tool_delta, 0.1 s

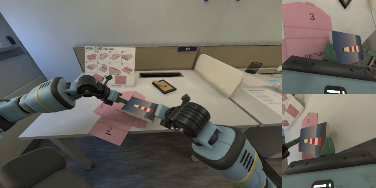R 86 357 299, -23 70 67, 88 45 -16, 0. L -88 359 389, 62 72 31, 72 -36 -60, 0. Base. Camera 1179, 0 61 79, 100 0 0

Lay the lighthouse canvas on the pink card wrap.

R500497501501500500501 L500503501499500500500 B497506503
